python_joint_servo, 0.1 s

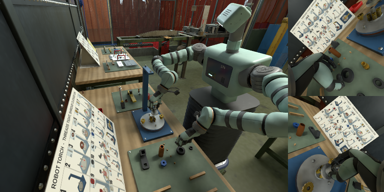R joints 80 34 -68 106 73 -101 109, 513 2 125, -1 -1 -100, 99 15 -1, 14, tips 12 23 104, 20 51 105, 5 50 105. L joints 80 76 -98 130 49 -71 117, 450 234 58, 0 0 -100, -100 -1 0, 12, tips 15 -22 90, 14 -57 92, 5 -36 62. Torso joints 211. Base. Camera 781 569 624, -28 -79 -55, -95 32 1
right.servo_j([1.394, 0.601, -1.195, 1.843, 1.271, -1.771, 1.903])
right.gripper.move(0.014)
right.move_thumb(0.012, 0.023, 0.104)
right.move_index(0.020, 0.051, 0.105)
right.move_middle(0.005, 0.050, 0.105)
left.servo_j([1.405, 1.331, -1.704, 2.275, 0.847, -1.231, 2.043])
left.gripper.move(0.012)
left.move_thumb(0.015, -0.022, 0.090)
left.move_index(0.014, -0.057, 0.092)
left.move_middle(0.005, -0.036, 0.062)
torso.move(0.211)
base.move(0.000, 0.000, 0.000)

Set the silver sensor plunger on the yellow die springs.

right.servo_j([1.372, 0.585, -1.197, 1.808, 1.212, -1.720, 1.865])
right.gripper.move(0.000)
right.move_thumb(0.013, 0.041, 0.099)
right.move_index(0.019, 0.043, 0.102)
right.move_middle(0.005, 0.041, 0.100)
left.servo_j([1.404, 1.332, -1.704, 2.276, 0.846, -1.231, 2.044])
left.move_middle(0.005, -0.036, 0.063)
